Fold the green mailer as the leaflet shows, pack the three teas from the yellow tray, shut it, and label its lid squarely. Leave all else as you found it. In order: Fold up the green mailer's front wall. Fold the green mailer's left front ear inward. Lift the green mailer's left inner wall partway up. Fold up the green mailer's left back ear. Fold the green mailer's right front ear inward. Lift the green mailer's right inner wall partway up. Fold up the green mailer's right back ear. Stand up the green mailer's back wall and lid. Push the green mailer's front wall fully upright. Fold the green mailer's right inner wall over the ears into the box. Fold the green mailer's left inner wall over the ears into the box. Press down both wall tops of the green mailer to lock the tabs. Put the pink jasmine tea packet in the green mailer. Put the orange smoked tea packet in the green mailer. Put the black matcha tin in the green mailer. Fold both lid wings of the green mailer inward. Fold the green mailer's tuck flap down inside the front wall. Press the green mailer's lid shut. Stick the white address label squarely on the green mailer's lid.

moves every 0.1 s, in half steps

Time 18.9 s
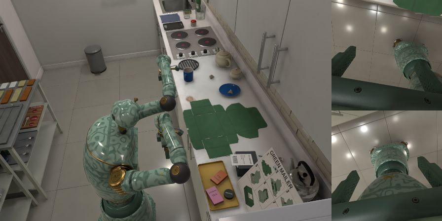C541 R477784495500600501507501400110e493743425 L478766607500600500507500400110e482739541

L498498499
R498496499 L497496500
R496486499e489474495 L497486500e498492503
R496472499e480454493 L496472499e493482503
R496460499e476444493 L494460498501500498500e489470502
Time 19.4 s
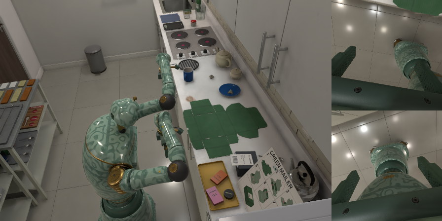C541 R476780495500600501507501400110e491738424 L478762606500600500507500400110e481737541

R497452500501500498500e475440494 L496452499e486462502
R497442500e470432494 L497442500e482452504
R497454500e476446495 L497454500e487460505
R498464499e482458497 L500466500e489468502
R500468500e487462498 L503468500e492470501
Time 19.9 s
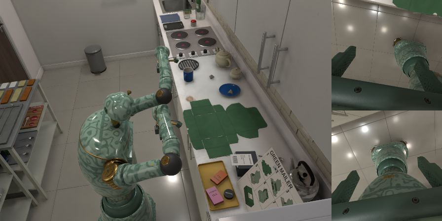C541 R476768495501600501507501400110e485723423 L478751607501600500507500400110e477727541

R500458500e482452497 L500458500e488462504
R497452500e480446498 L496452499e486458502
R498456499e481450499 L497456500e488460504
R500460500e484454498 L500460500e489462502
R502458501e484452498 L501458498e489460502
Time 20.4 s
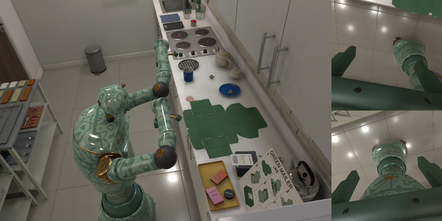C541 R476758495501600501507501400110e480711422 L478740607501600500507500400110e474716542

R500456500e483450500 L500456500e489460502
R498458499e484452498 L497458500e490462503
R498458499e486452500 L500458500e490460503
R500454500e486450500 L501456498e489458502
R500454500e484450501 L500454500e490458503
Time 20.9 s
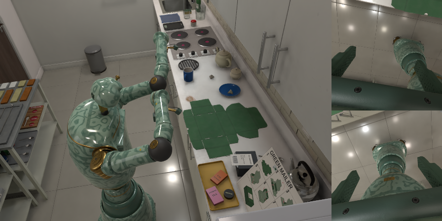C541 R476745495501600501507501400110e476698422 L478728606501600500507500400110e471706542

R500458500e487452501 L500458500e490462503
R500464500e490456500 L500464500e493466503
R502474501e492462501 L503474500e496474502
R502486501499500502500e494476501 L503486500
hold
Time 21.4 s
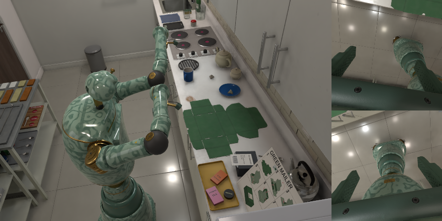C541 R477739495500600500507500400110e473688422 L478721606501600500508500400110e470698543

hold
hold
hold
hold
R498498499 B501501500
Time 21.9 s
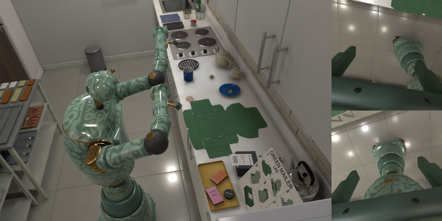C541 R477739495500600500507500400110e473688422 L478721607501600500507500400110e470698543

B504506501
L499500502499500502500 B508513502
B512520503
R503500507500500500500 B515526505
L500500503 B519531506
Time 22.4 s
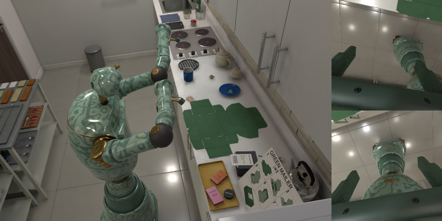C541 R481739503500600501508501400110e478688431 L481721615500600500508500400110e473698552

R499498502 B522535506
B524538506
B525541507
B526542507
B526542507
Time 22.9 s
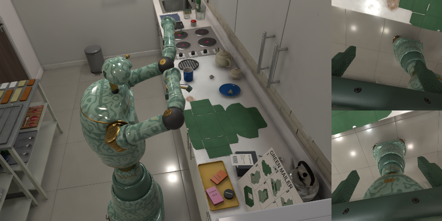C541 R493739529500600501510501401110e490688454 L490721641500600499511499401110e483698575

B525541507
B523538507
B521535506
B518530505
B515525504
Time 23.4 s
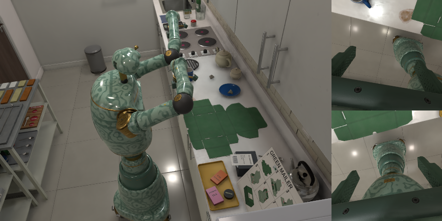C541 R501739549500600500512500401110e501688476 L496721661500600499513499401110e491698597

B512518503
B508511502
hold
hold
hold
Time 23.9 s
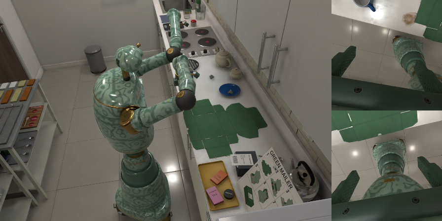C541 R504739555500600501513501401110e505688482 L498721667500600499514499401110e494698603

hold
hold
hold
hold
hold
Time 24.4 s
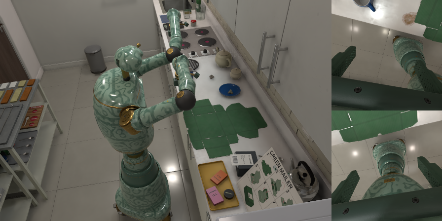C541 R504739555500600501513501401110e505688482 L498721667500600499514499401110e494698603

E491502
E467507
E434515
E406521
E395524
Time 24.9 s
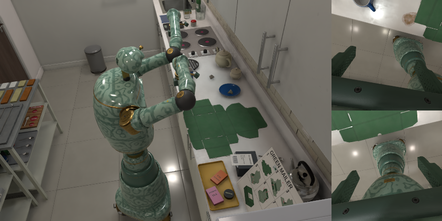C541 R504739555500600501513501401110e505688482 L498721667500600499514499401110e494698603

E407521
E437514
hold
hold
hold
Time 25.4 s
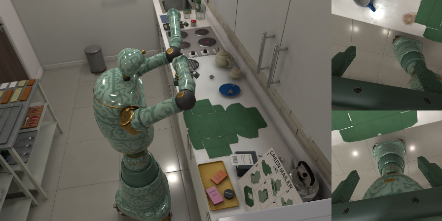C541 R504739555500600501513501401110e505688482 L498721667500600499514499401110e494698603

hold
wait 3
L497494504504500501500
L494482517511498506500
L487462539523494511500e502502514
L480438560538490517500e501498520
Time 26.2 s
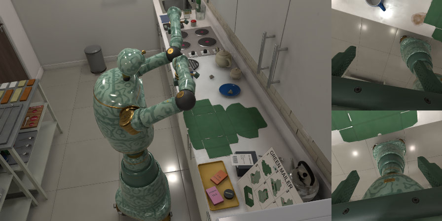C541 R504739555500600501513501401110e505688482 L497716672494599511516512402110e494698604

L476410575554488521500e503500527
L474380585569484525500e504504531
L478348590585482530500e505508537
L491316584597482531500e503510539
L510292564609484533500e504516543
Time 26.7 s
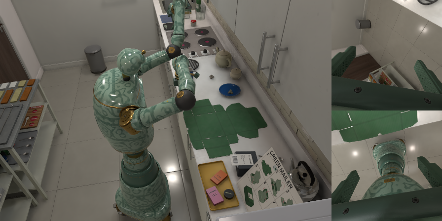C541 R504739555500600501513501401110e505688482 L493678694467565569518576437110e494698613

L539276538619488534500e504518545
L576278508620498536500
L616298479618510540500
L651338460609522543500
L676386451595530545500
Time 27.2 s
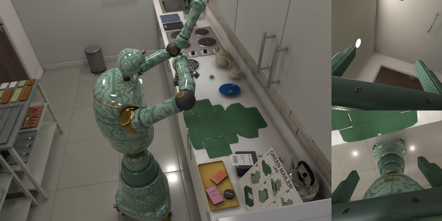C541 R504739555500600501513501401110e505688482 L519628691467467588489594532110e494702625

L686438454578536547500
L678482463562536547500e499524538
L659516475547534545500e501526534
L502500498502498500500
hold
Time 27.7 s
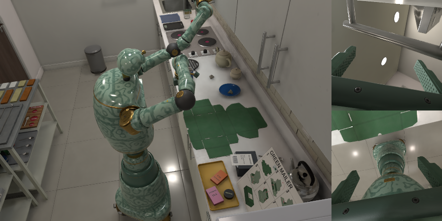C541 R503738555500600501513501401110e504687482 L535623687483444581481582554110e495704628

L498498500500498498500
hold
hold
L498500500
L494496503502496502500
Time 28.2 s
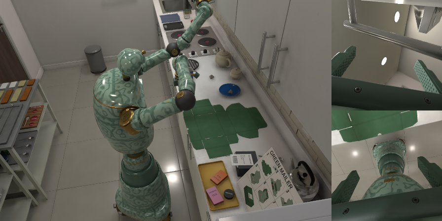C541 R504739555500600501513501401110e505688482 L535623687483443581481582554110e494704628

L484486512505494505500
L473474523509488509500
L460462529514484516500e495506540
L449450532519478521500e487512553
L444442529525474528500e483518564
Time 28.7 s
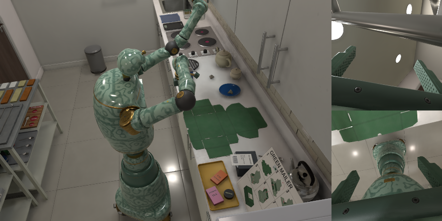C541 R504739555500600501513501401110e505688482 L527614693481432570463571559110e493705636

L439436520530468534500e481520570
L437432504537462539500e474526577
L443434486542456546500e463530582
L454440464549452553500e454530591
L474456438555446558500e441534593
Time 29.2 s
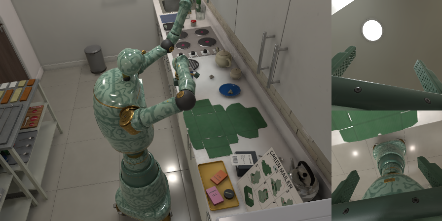C541 R504739555500600501513501401110e505688482 L513597689494406534420525555110e485711656

L497480415562440563500e431536592
L528512399569436570500e419534590
L555554388577434575500e407530589
L575604389582436578500
L590656399588438580500e385526575
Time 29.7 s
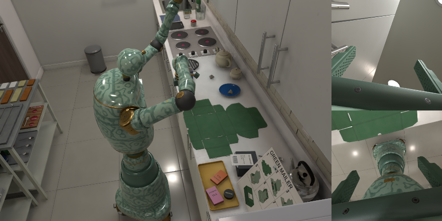C541 R503739555500600501513501401110e505688482 L525611662551416481414450491110e466720677

L592706417594440583500e374514568
L574752441597448588500
L547786466599458590500
L513806492597468590500
L472808512593480591500
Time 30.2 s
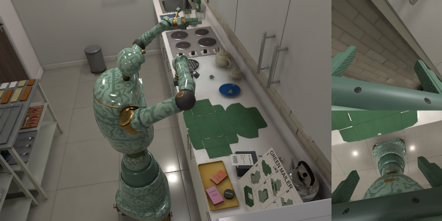C541 R504739555500600501513501401110e505688482 L538681653596500473476452416110e433723690

L432796525585490590500
L395770530575500587500
L371738531566506583500e408488494
L357700527556512578500e421494489
L356662521545516571500e431496487
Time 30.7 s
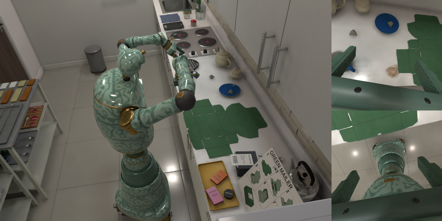C541 R504739555500600501513501401110e505688482 L507744661568573494489502401110e406721689

L363626516534516561500e442490484
L378598510525516554500e455490486
L398570505518514543500e465492487
L427546502512512532500e479494491
L455526502508506519500e489496494
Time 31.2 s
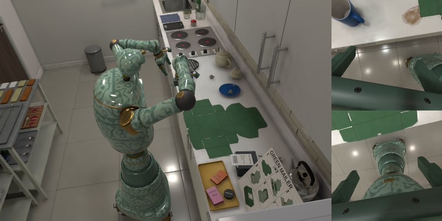C541 R503739555500600501513501401110e505688482 L482764663538593503474514404110e393719685

L480510501503502508500
hold
hold
hold
hold
hold
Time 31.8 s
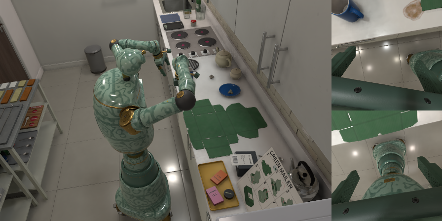C541 R504739555500600501513501401110e505688482 L479765663534594504472514405110e392718685

L500498498
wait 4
R496500503504502503500
R491502507507506507500e503506494
R484502512511508512500e503508490
R478502517516512516500e504512486
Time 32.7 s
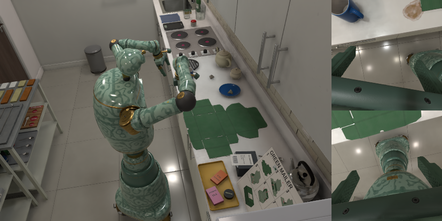C541 R502739556496600505509505401110e505689481 L479765663534594504473514405110e392718685

R473498523521518521500e505516480
R468494528525522528500e505518478
R461488533528526534500e507524479
R457482539529532540500e508530473
R454470540532538547500e506532469
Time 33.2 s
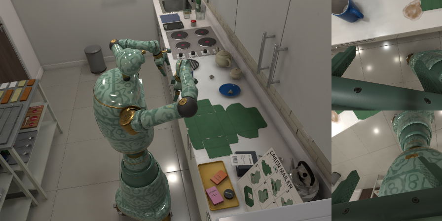C541 R494738563477594527488524404110e507694476 L479765663534594504473514405110e392718685

R456456543533544557500e505536462
R462440545533550567500e503538460
R472426545532554577500e501540460
R487410541529558585500e500542458
R506400533528560595500e498548457
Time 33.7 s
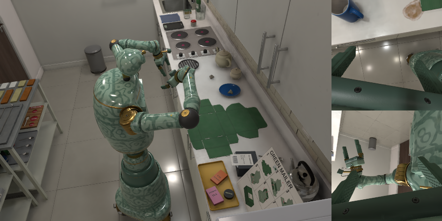C541 R485721576451554569429522433110e507703466 L479765663534594504473514405110e392718685

R529392524526562604500e494550453
R557394512523562614500e492550455
R585400499522560622500e486544452
R611418483521558630500e483548449
R633440467520556634500
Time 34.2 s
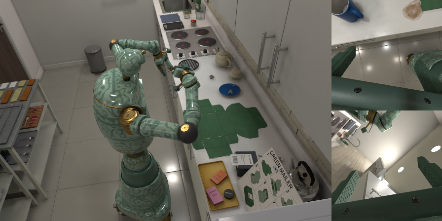C541 R502695577475494597421444476110e504714454 L479765663534594504473514405110e392718685

R646470449522556636500
R654504434522556638500
R650540417524556638500
R638572405524556634500
R619602397525556628500
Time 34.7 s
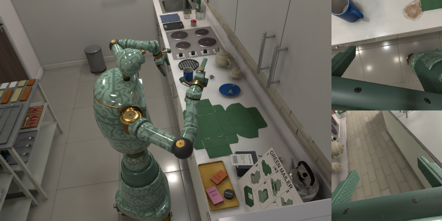C541 R539699559543485589517404476110e497725442 L479765663534594504473514405110e392718685

R593624391524556622500
R566640386521558618500
R536646384518560609500e462516465
R507646384513560601500e462518467
R483640389508560592500e466514471
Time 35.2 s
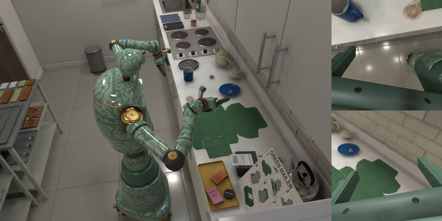C541 R554734530574534558567463436110e487731433 L479765663534594504473514405110e392719685

R464628394503558583500e467510473
R449614398500554573500e467508477
R440598405497550564500e468504480
R435584415492546557500e474502482
R433568425491540549500e477502489
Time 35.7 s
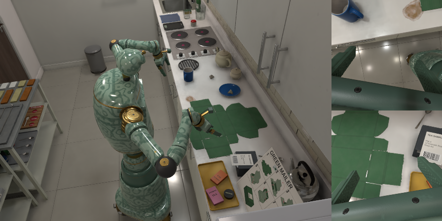C541 R541763505558577526541500409110e478733427 L479765663534594504473514405110e392718685

R438554433490534541500e478502487
R443542442489530535500e482500487
R450532451490524529500e485500492
R461520462491518521500e489498494
R469516472494514515500e492500497
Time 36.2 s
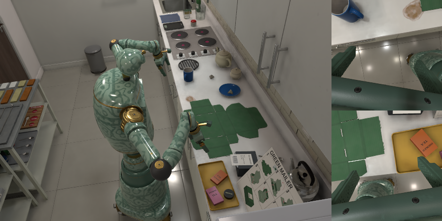C541 R527773491538592508517501402110e473733424 L479765663534594504473514405110e392718685

R480508481495510509500
R491504491497504506500
hold
hold
hold
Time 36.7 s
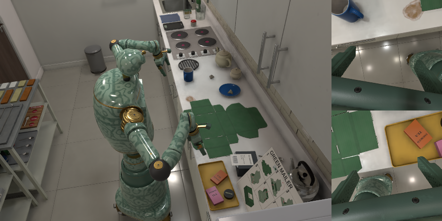C541 R525774489534594505513500401110e472733423 L479765663534594504473514405110e392719685

R515514538499500506500 L542508489506512499470
R532530577499500510500 L584518477512524500500
R546540597496500514500 L606528462514528500500
R546538597496500514500 L599532451514528498500
R538534594498500512500 L583530436515528496500
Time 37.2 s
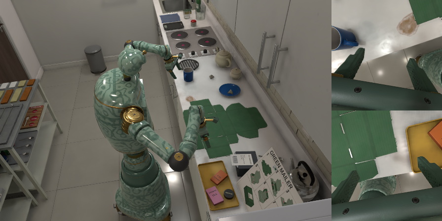C541 R534783509524597503513499401110e492740438 L500771654536593507454524415080e416725691

R536534594500500512500 L570532427515530496500
R538536594498500512500 L563536420515530496500e609536486
R542538596498500512500 L556540413515528496500
R540538596498500512500 L543538407515528496500
R538538594500500512500e534526605 L529540401515530496500
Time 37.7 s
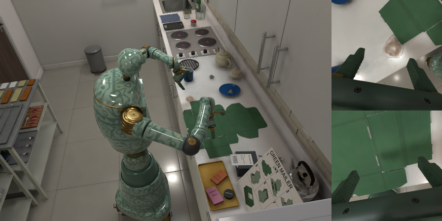C541 R544793534512599501513499401110e508745464 L514780632541591508435536433080e445735687

R540538594500500512500e526526610 L520540398515530496500
R540540592500498512500e517522613 L510540396515528496500
R538546590501498510500 L502538397515528496500
R534548581501500510500 L494538396514528498500
R520532549 L486538397512530498500
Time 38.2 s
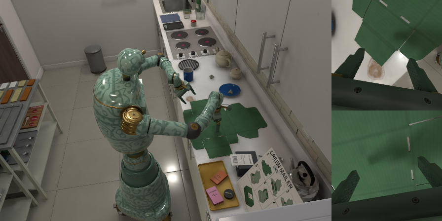C541 R553804556500600500513500401110e512750495 L516790606546588509422546457080e468746673

R508512517500500500500 L481538399512530498500
L473536398515528496500
L469536399515528496500
L464542404514528498500
L465542415512526498500
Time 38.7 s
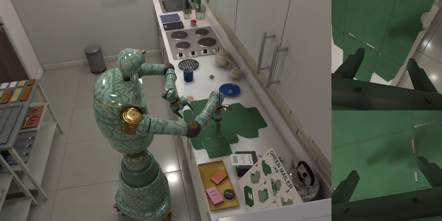C541 R553805557500600499513499401110e511750498 L509800583551586507416551481080e482755652

L475526446508518499500
L489508480
hold
hold
hold
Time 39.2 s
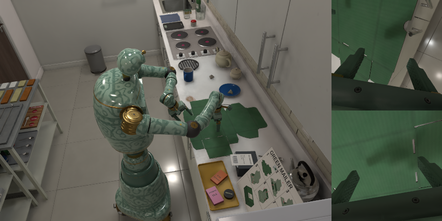C541 R553805557500600500513500401110e511750498 L506803576552585506415552490080e485758645

hold
hold
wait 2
R498522500 L500496498498500498500
R498544500 L499494496
R498546500
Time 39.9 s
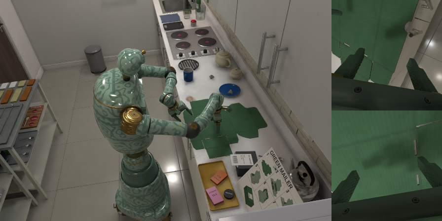C541 R553809557500600500513500401110e510753498 L506802576553585506416553489080e485758645

R500536498
R500528498502500500500 L500498500
R496524499
R487514504500500500500
R475510509
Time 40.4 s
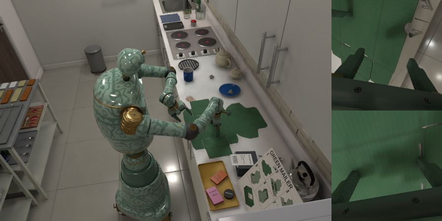C541 R553815557500600500513500401110e509756499 L506802576553585506416553489080e485757645

R468510510
R468510510
R477510505
hold
hold
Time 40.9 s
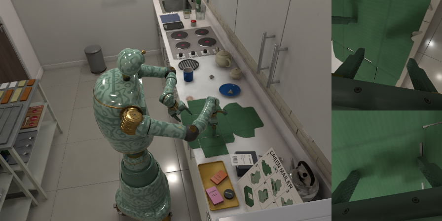C541 R548815559501600500513500401110e509757497 L506802576553585506416553489080e485758645

hold
R496518499 L508540501502502488500
R496524499 L516574504503502478500
R496526499 L518558504502502482500
L520516505
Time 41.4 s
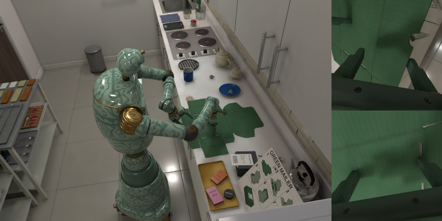C541 R548815559501600500513500401110e509757498 L509812576561579506422562491080e481764645

L518472502500500500500
L518444502497500504500
L530434504495500507500
L542440506490500513500
L553454509482500516500
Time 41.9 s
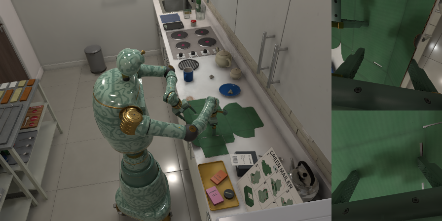C541 R548815559501600500513500401110e509757498 L515799577555584503417554489080e484757648

L561466512473502519500
L567478515471502520500
L573490516473504521500
L573506516479504521500
L569522515485506524500
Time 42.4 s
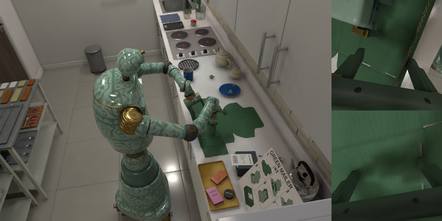C541 R548815559501600500512500401110e509757498 L530797579536592482407532482080e481753656

L563538514491506523500
L550544515497504520500
L508516515501502506500
L463482519505500495500
L436470524510498487500
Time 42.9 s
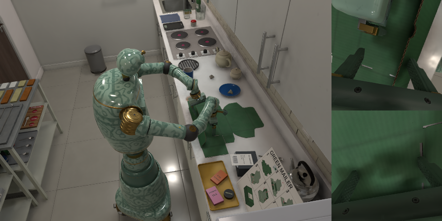C541 R548815559501600500512500401110e509757498 L534800582526594479404523483080e481753655

L428478525514496484500
L426494522512496483500
L432508527510496485500
L465518552512496489500
L502522579517496494500
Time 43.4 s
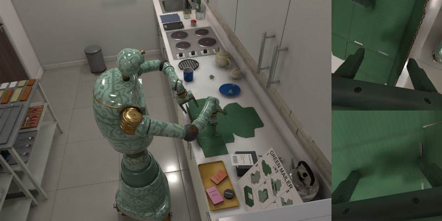C541 R548815559501600500512500401110e509757498 L518800593541591491409539483080e473752665

L520526593520494499500
L526524590518492500500
L537512570508484503500
L549500543499474508500
L555492513492468511500
